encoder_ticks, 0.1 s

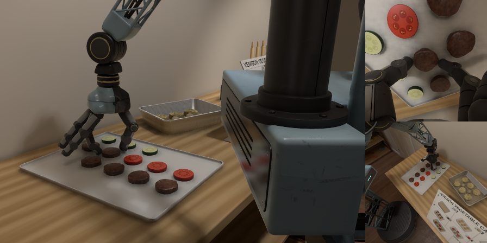R joints -23 58 30 95 -42 38 -41, 564 490 33, -1 2 -100, -45 90 2, 50, tips 0 -39 176, 30 125 157, 0 35 178, -30 124 157. Torso joints 643. Camera -339 305 398, 95 -2 -31, -2 -100 2
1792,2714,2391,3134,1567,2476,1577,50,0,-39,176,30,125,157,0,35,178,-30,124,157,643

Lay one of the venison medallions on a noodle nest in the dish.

1790,2719,2387,3132,1564,2471,1579,34,0,-35,176,30,123,159,0,30,177,-30,121,160,643
